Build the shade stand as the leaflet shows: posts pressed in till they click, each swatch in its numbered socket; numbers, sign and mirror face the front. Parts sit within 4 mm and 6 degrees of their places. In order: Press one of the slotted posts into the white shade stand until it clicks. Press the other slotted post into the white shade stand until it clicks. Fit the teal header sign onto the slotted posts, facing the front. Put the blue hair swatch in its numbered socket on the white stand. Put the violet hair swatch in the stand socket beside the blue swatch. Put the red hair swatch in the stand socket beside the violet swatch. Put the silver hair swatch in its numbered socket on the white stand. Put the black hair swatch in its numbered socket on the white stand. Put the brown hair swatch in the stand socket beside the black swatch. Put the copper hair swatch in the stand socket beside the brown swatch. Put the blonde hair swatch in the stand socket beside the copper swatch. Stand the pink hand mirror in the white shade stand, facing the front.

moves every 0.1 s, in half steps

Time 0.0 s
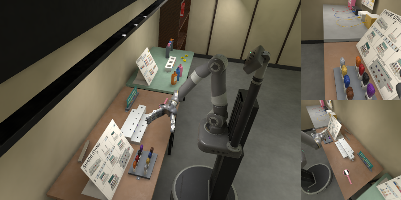C535 R521748528451529417413495549152t500408676i530590678m500590678r470590678e605647556

hold
R500496500
R500486500e500486500
R500472500e497470501
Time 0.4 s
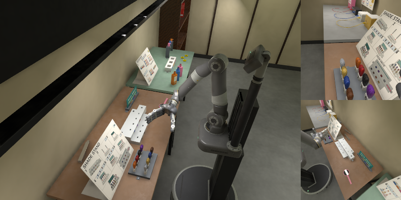C535 R521745527451529417413495549152t500408676i530590678m500590678r470590678e605646556

R500460500e500460500
R500452500e508458496
R500452500e508458494
R500458500e503460499
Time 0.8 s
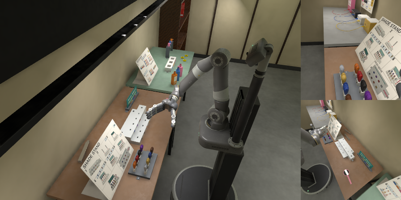C535 R521735527451529418413495549152t500408676i530590678m500590678r470590678e606637555

R500462500e497460501
R500458500e500460500
R500458500e500460500
R500462500e498460499
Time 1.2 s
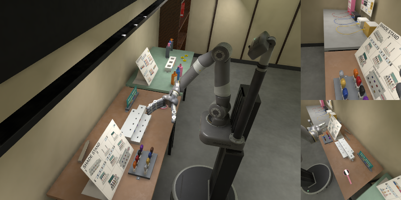C535 R521726528451529418413495549152t500408676i530590678m500590678r470590678e606628555

R500464500e497460501
R500460500e499460502
R502460501e499460502
R500462500e497460501
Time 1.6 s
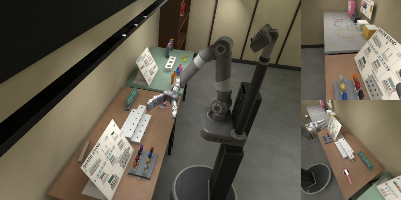C535 R522717528451529418413495549152t500408676i530590678m500590678r470590678e606619555

R500468500e492462506
R500480500e489470509
R500492500
hold
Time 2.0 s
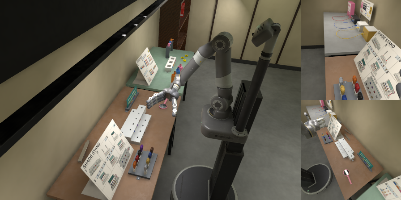C535 R521714528451529417413495549152t500408676i530590678m500590678r470590678e604613556

hold
hold
hold
B502500499
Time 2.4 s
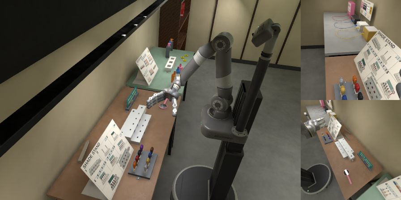C535 R521713527451529417413495549152t500408676i530590678m500590678r470590678e605613556

B511500492
B525500482
B539499472
R492502506 B549498464
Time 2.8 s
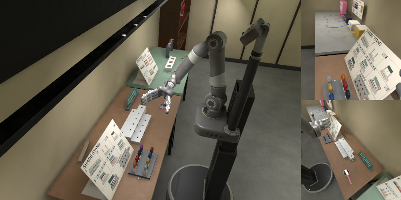C535 R508713538446529421417495555152t500408676i530590678m500590678r470590678e596613560

B554498461
B553498464
B548499467
B538499473
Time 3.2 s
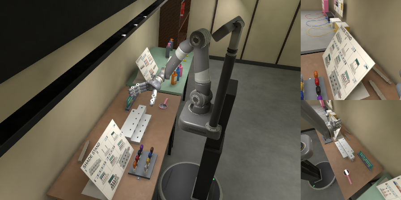C535 R486713558438529427423495563152t500408676i530590678m500590678r470590678e576613571

B524499482
R506498496
hold
hold
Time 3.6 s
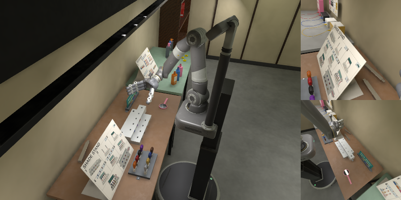C535 R484713561437529428424495565152t500408676i530590678m500590678r470590678e571613574

hold
hold
hold
hold
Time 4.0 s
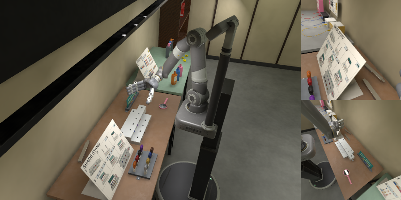C535 R484713562436529428424495565152t500408676i530590678m500590678r470590678e571613574

hold
R498500499t500501500i500499500m500499500r500499500
R489500494503494499500t500509500i500491500m500491500r500491500
R478500489505488497500t500512500i500488500m500488500r500488500
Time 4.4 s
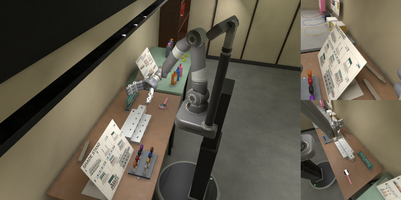C535 R482713561439530427422494563147t500413677i530584679m500584679r470584679e570613574

R461502483508480496500t500511499i500489499m500489499r500489499
R449502477510474495500t500508499i500490499m500490499r500490499
R440502472513472494500t500507500i500489500m500489500r500489500
R434504468514470494500t500506500i500488500m500488500r500488500
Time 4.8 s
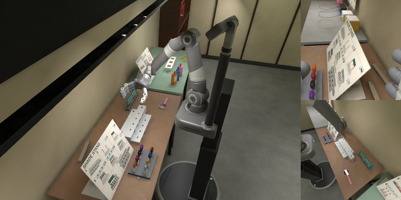C535 R471714555456539419411494545122t500424676i530569678m500569678r470569678e562615578

R429506465516470495500t500507500i500488500m500488500r500488500
R426508464519472493500t500508499i500488500m500488500r500488500
R422512460521476494500t500508499i500488500m500488500r500488500
R421516458523478495500t500509500i500488500m500488500r500488500
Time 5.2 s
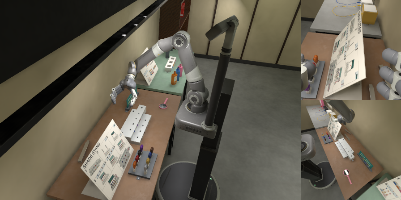C535 R454717547477553418403494523098t500433676i530554678m500554678r470554678e548621582

R418518455525478495500t500510500i500488500m500488500r500488500
R414524454528480497500t500511500i500488500m500488500r500488500
R412530453528484498500t500511500i500488500m500488500r500488500
R414534454528488498500t500511500i500488500m500488500r500488500
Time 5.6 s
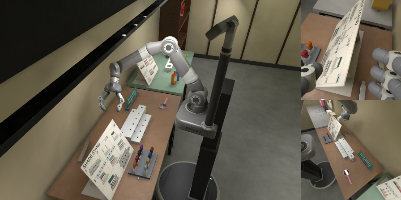C535 R435723537491569428400494507072t500444676i530540678m500540678r470540678e531629579

R416540454530492499500t500511500i500489500m500489500r500489500
R418544455529494501500t500512500i500495500m500495500r500495500
R424550457529498501500t500512500i500496500m500496500r500496500
R427556458528500503500t500512500
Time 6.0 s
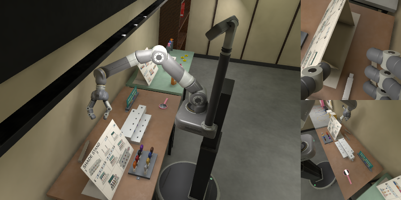C535 R417734527495583445400495501051t500458676i530532678m500532678r470532678e515641570

R431562461528500503500t500504500i500499500m500499500r500499500
R434568462528502503500t500510498i500494499m500494499r500494499
R438574465528506505500t500504500i500499500m500499500r500499500
R445580468527506507500t500505500
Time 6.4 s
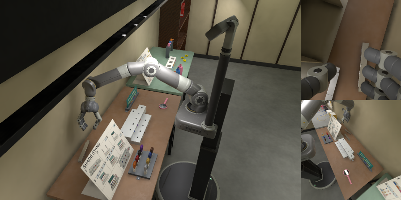C535 R403750519493593463400493501040t500466676i530529678m500529678r470529678e503656556

R452584472527506507500t500511498i500496499m500496499r500496499
R455590475527508507500t500501500i500501500m500501500r500501500
R462594480527508507500
R468596483525508506500i500503501m500503501r500503501
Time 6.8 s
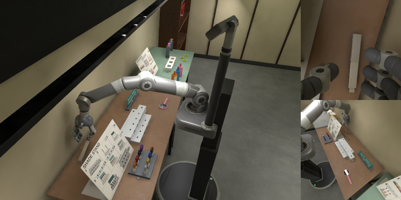C535 R393770514489598483401489504037t500468675i530529678m500529678r470529678e495673543

R475598486525510508500
R480600489525508508500
R485590493518506508500
R490576499511504506500
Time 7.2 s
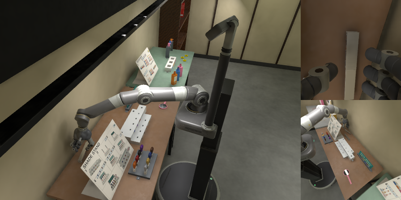C535 R389790511483599499402484507039t500467676i530530678m500530678r470530678e493691533

R492556506507502504500
R494540504
R496520501500500500500
R499506502
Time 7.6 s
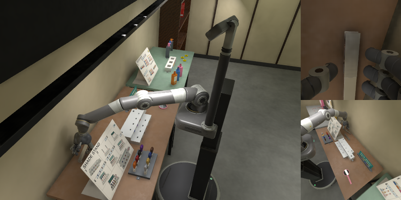C535 R387798511483598501402483507039t500467676i530530678m500530678r470530678e492701532

hold
R502500501
R500502500
R498510499
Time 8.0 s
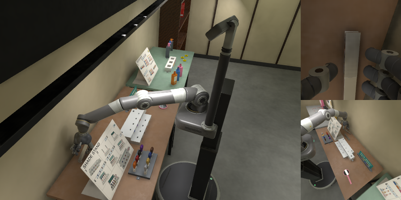C535 R387798512483598501402483507039t500467676i530530678m500530678r470530678e492701532

R496520499
R496528499
R494530500
R496526501
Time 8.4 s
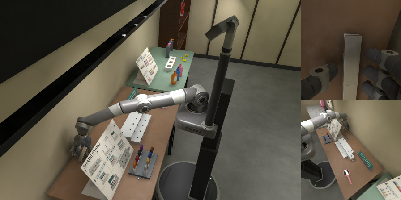C535 R387804511483599501402483507039t500467676i530530678m500530678r470530678e491709533

R498522499
R498512499
hold
hold
Rt500503501i500495500m500495500r500495500
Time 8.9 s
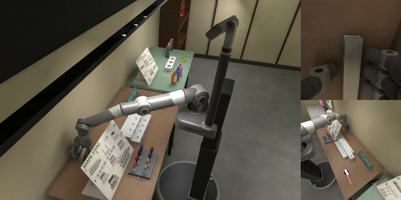C535 R386806511483599501402483507039t500467675i530530678m500530678r470530678e491713533

Rt500511501i500488500m500488500r500488500
Rt500511500i500487500m500487500r500487500
Rt500511500i500494500m500494500r500494500
Rt500501499i500499499m500499499r500499499
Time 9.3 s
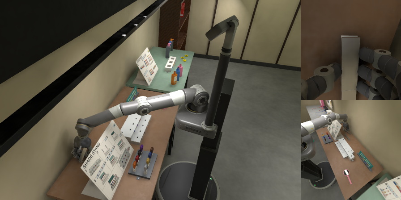C535 R386806511483599501402483507023t500475677i530520679m500521679r470521679e491713533

Rt500516494i500493497m500492497r500492497
Rt500529486i500484493m500484493r500483493
Rt500538479i500479491m500478491r500478491
R500498500t500538479i500478491m500478491r500477491
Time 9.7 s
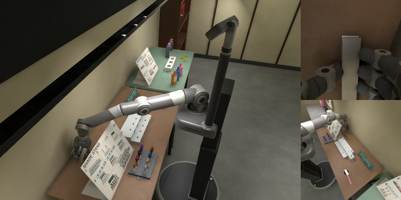C535 R386806511483599501402483507019t500477675i530520678m500520678r470520678e491713533

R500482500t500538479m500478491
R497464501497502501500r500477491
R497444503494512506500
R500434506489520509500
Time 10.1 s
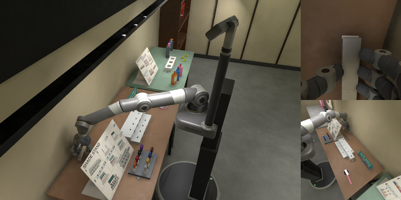C535 R386800512481598500402481512019t500477675i530520677m500520678r470520678e491703533

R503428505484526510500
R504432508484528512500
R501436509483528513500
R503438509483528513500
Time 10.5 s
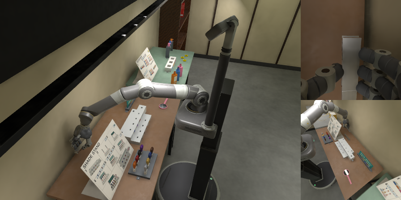C535 R386785513471595492409475534016t500479674i530519677m500519677r470519677e495679534

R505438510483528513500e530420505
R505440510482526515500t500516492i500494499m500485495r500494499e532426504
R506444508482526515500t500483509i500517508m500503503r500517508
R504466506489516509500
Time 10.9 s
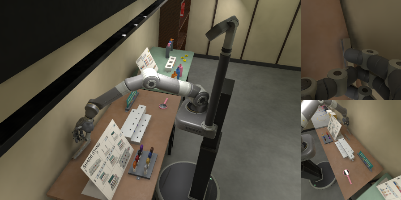C535 R387771515458590487422471555000t500497668i530502672m500515676r470502672e502663536

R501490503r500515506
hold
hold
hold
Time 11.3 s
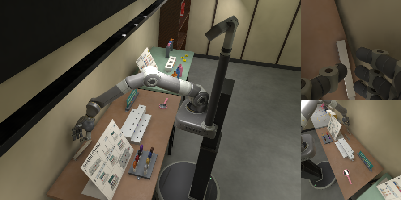C535 R387770515457589486423471557011t500482675i530516678m500516678r470516678e503661536

R507500504501498496500t500497501i500502501m500503501r500503500
R514504509505496491500t500489501i500511501m500511501r500511500
R519508514509494486500t500481500i500519500m500519500r500519500
R522514516510492482500t500475500i500524500m500524500r500524500
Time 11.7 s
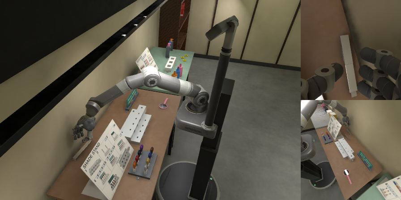C535 R390771517462592489420474554030t500473676i530526678m500526679r470526678e502662536

R522524516511490478500t500473500i500526500m500526500r500526500
R521532513512490476500t500472500i500527500m500527500r500527500
R517540512510490474500t500471500i500527500m500527500r500527500
R512542508510488474500t500473499i500525499m500525499r500525499
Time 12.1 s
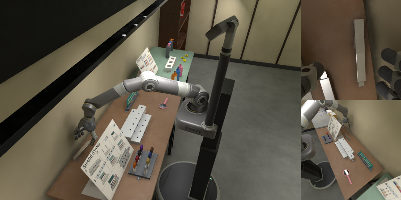C535 R395778520480598494413485546095t500441677i530559679m500559679r470559679e498671535

R508546507509488478500r500516499
R505546504509490480500t500490499
R503546503505494483500i500503500
R501544503504496489500
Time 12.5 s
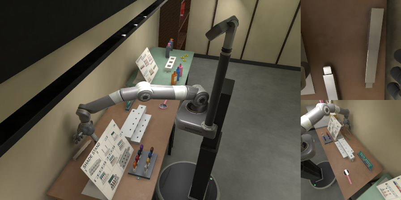C535 R396788521496600499408497539128t500424676i530575678m500575678r470575678e492689536

R499538502
R500530500
R500516500
hold
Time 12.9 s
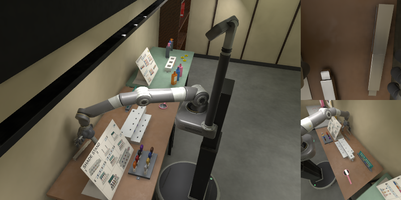C535 R396795521498600500407498538129t500423676i530576678m500575678r470575678e491697536

hold
hold
R500512500
R500526500
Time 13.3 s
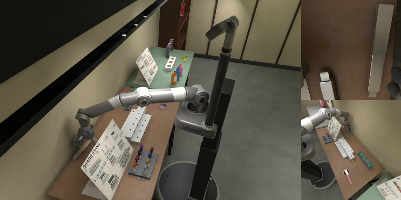C535 R396796521498600500407498538129t500423676i530576678m500575678r470575678e491698536

R500536500
R500536500
R507526498
R514516494
